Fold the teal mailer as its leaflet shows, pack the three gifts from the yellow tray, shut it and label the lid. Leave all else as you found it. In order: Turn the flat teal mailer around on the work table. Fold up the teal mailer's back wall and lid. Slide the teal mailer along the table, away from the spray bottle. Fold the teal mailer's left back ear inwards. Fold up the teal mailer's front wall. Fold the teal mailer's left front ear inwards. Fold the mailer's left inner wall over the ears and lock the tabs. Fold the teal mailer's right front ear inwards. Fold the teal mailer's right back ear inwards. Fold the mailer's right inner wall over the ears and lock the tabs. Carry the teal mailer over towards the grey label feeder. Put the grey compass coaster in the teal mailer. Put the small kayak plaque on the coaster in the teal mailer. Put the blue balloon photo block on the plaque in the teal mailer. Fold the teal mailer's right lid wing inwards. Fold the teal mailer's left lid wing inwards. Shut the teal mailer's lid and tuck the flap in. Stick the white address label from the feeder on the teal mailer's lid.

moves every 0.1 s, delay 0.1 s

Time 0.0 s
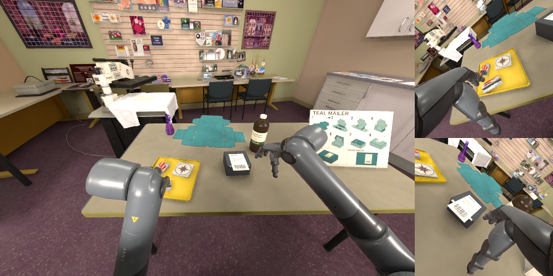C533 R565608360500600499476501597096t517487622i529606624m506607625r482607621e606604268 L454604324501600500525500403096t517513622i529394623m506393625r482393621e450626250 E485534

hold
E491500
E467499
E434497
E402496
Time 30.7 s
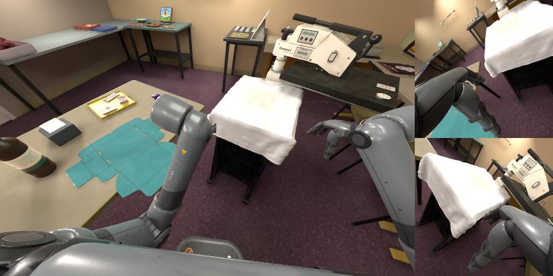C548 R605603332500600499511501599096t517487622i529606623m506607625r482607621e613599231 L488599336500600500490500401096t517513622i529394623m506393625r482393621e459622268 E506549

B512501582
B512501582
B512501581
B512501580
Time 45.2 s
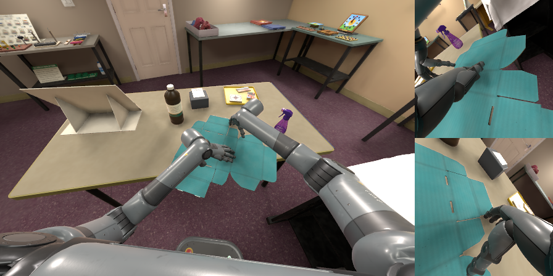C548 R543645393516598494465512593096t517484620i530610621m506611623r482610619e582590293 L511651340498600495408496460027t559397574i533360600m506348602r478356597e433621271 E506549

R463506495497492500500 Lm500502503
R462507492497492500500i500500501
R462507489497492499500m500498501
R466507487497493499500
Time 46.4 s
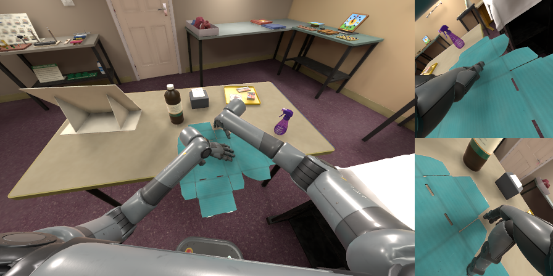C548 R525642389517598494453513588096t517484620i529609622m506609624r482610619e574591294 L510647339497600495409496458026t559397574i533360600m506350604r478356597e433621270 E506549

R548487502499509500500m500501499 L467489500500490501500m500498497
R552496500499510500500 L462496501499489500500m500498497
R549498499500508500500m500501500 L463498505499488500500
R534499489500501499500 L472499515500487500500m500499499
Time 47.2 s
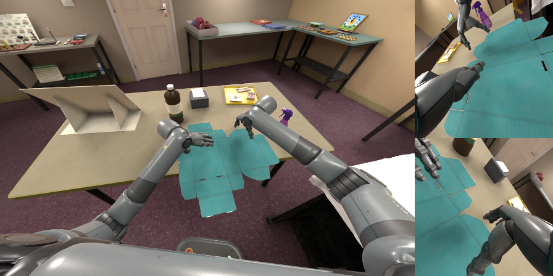C548 R550636381517598494453513588096t517484620i529608623m506610623r482610619e594590285 L488642353499600493429494430027t559397574i533360600m506347601r478356597e427621267 E506549

R478501468499481499500 L498500538501489500500
R478501468499481500500 L507500535501490500500
R478501468500482500500 L518501531501492500500
R478501468500482500500 L526501528501495500500
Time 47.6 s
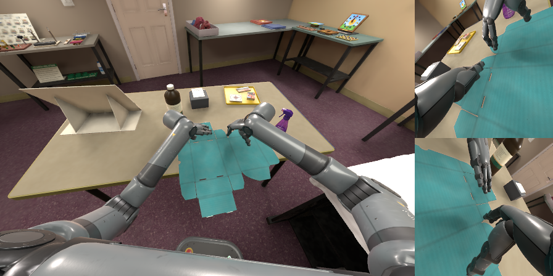C548 R540636366519598500431514571096t517484620i529608623m506610623r482610619e599591279 L489642369500600493441494419027t559397574i533360600m506347601r478356597e434618278 E506549

R478500469499481500500 L529502525501496500500e516487524
R478500469499481500500 L527505522501496500500e510486522
R479502470500483500500 L522510517501497500500e510490516
R482508474500485500500 L514513510e508495508
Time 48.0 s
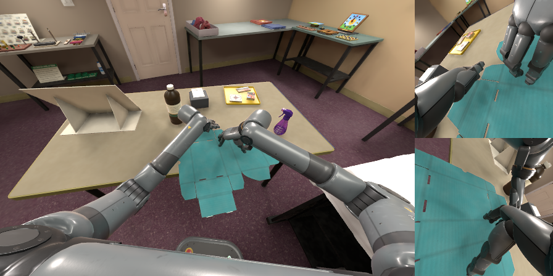C548 R530637353519598505414514549096t517484620i529608623m506610623r482610619e602592275 L501645379500600493447494415027t559397574i533360600m506347601r478356597e441613288 E506549

R487515480499488500500 L507516504e500498503
R493519489499494500500 L501516502e497500500
R497520496 L499516500e498502498
R499512500500500500500 L500510500
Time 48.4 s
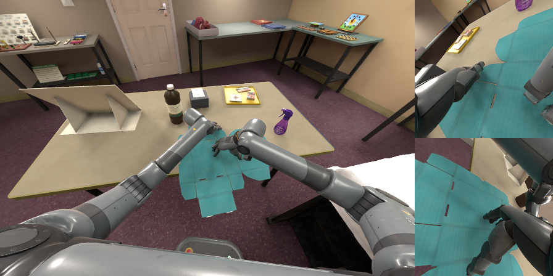C548 R525643346518598507408514536096t517484620i529608623m506610623r482610619e602594273 L503651381500600493447494415027t559397574i533360600m506347601r478356597e442611291 E506549

R501507499i500504498 Lm500501501
Ri501505497m500502500
Ri501506497
Ri501506496 L497502500499499500500m500502502
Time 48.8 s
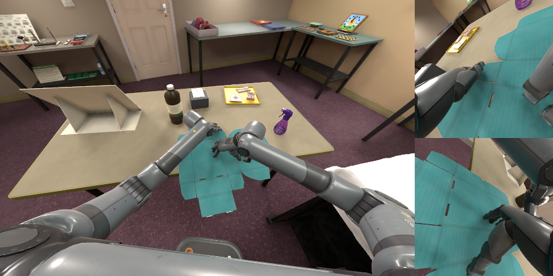C548 R525644346517598509408512536096t517484620i529608623m506609623r482610619e602595273 L503652382500600495447496415027t559397574i533360600m506346600r478356597e442611290 E506549

Ri501507496m500503501 L483501498499495500500m500502503
Ri501507496 L467501496499492500500
Ri501507495 L459501494499494500500m500502503
Ri501508494 L458501492499496501500
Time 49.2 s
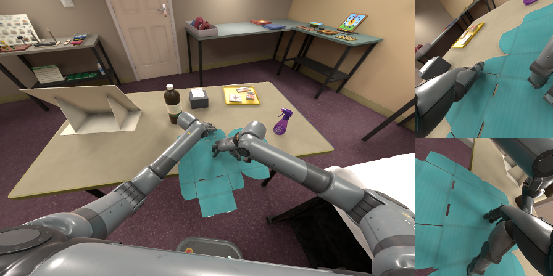C548 R525644346516598509407512536096t517484620i530611622m506612623r482610619e602595273 L494652380501600495454496412028t559397574i533360600m506346600r478356597e438613287 E506549

Ri500503496m500498501 L459502489499497501500
Ri500497501m500495501 L461502486m500503504
R503505501i499494504m500493502 L462502483499498500500m500504505
Rm500492502 L464502480m500504505
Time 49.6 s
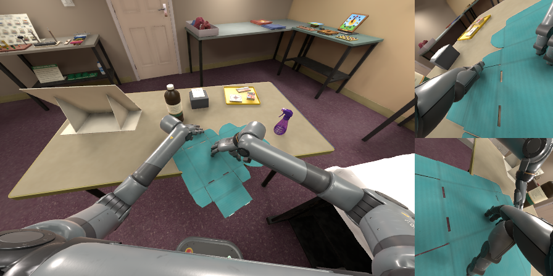C548 R524644346516598509407512535096t517484620i530614618m506616622r482610619e602595273 L477652375501600495456496410028t559397574i533360600m506345599r478356597e427616279 E506549

Rm500491502 L466502477498498501500m500505506
Ri500498501 L469502475498498501500i500497496
Ri500498501m500490503 L471503472
Rm500490503 L473503469498498500500m500505505
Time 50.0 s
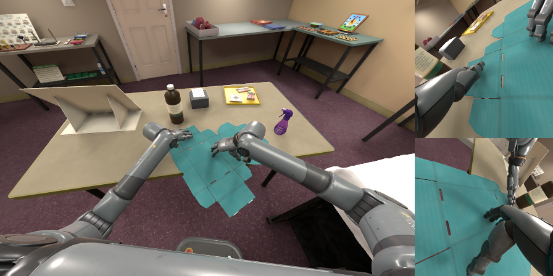C548 R524644346516598509407512535096t517484620i530611621m506614622r482610619e602595273 L463652364501600496458497409028t559397574i533360600m506346600r478356597e418618267 E506549

Ri500497502m500490503 L476503467
Rm500490503 L478503466498499501500i500498497
Rm500490503 L481503464498499501500
Rm500490503 L484504462498498501500m500505506
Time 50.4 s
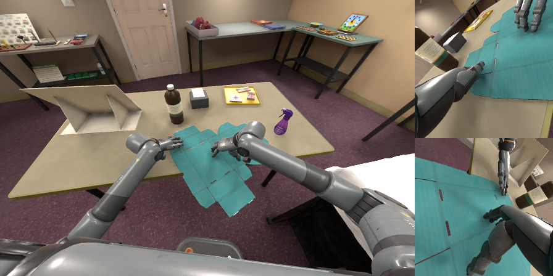C548 R524644346516598509407512535096t517484620i529609622m506612622r482610619e602595273 L452652350502600496460497408028t559397574i533360600m506346600r478356597e411618252 E506549

Ri500500499m500489503 L487504461
Ri500501499 L490503460i500498497
Ri500501499m500492502 L493503460498499501500i500498497
Rm500494501 L496503462i500498496m500505505
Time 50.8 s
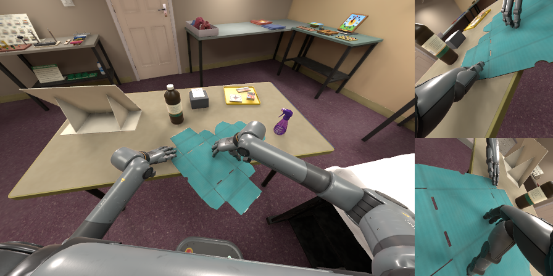C548 R524644346516598509407511535096t517484620i529608622m506606624r482610619e602595273 L447652333502600496462497408028t559397574i533359599m506347601r478356597e407616234 E506549

Ri500501500m500497501 L499503476i500498496
Ri500501500m500500501 L501503492497500500500i500498495
Rm500501501 L501503499m500505505
Rm500502500 Li500498496
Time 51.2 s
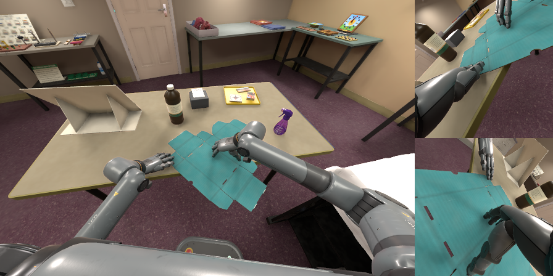C548 R524644346516598509407512535096t517484620i529610622m506604624r482610619e602595273 L446652325502600495463496407029t559397574i533357597m506347601r478356597e406613223 E506549

Rm500504500 L501500501i500499500
Rm500505500 L504486508i500500502
Rm500506500 L507473518499501500500m500506506
Ri500499500m500507500 L512478533500502500500m500500501
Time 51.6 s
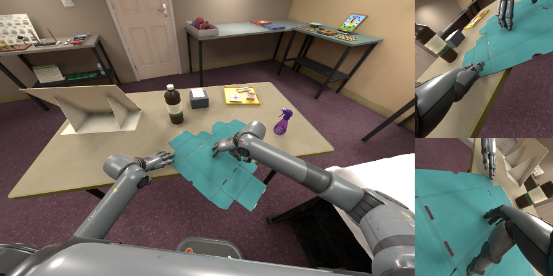C548 R525644346516598509407512535096t517484620i529610622m506604624r482610619e602595273 L447647327502600494463495407027t559397574i533356595m506351605r478356597e406613225 E506549

R502505502m500508500 L515492545m500496496
Rm500509499 L516499550499501500500
Rm500509499 L518499550500502500500
R501505501m500509499 L523499547m500498498
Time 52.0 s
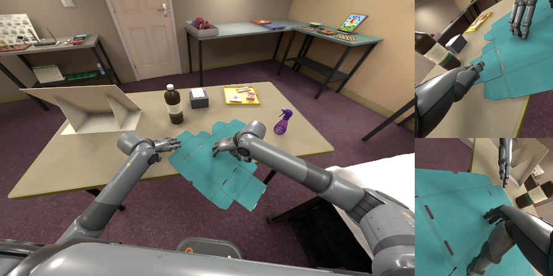C548 R525644346516598509407512535096t517484620i529609622m506607624r482610619e602595273 L453643346501600493461494408028t559397574i533357596m506348603r478356597e407617247 E506549

Rm500509499 L529500544501501499500m500499499
L533500541500502499500
R500504501m500508498 L534502536
L526510526501501500500
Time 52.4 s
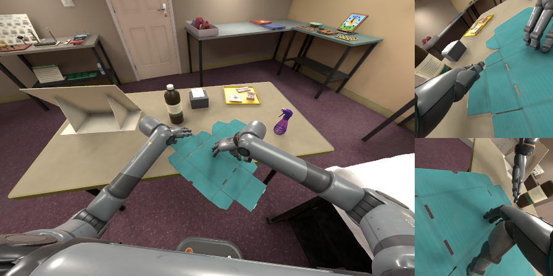C548 R525644346516598509407512536096t517484620i529609622m506610623r482610619e602595273 L466643365501600493458494409029t559397574i533357596m506347601r478356597e415616268 E506549

L515519514
R500503500 L505523505
Ri500501500m500497501 L500522501
Rm500495501 L499513500
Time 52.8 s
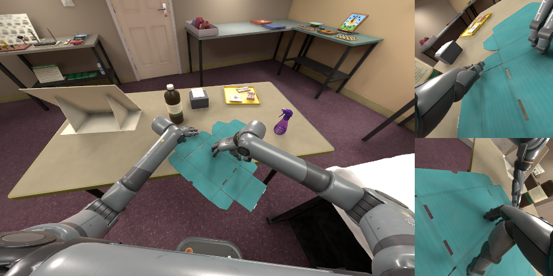C548 R525644346517598508407513536096t517484620i529609622m506616622r482610619e602595273 L472651370501600493458494410029t559397574i533357596m506347601r478356597e420616274 E506549

Rm500494501 L500505499
hold
Rm500496501 L500503500m500502503
R501503500 L498503499
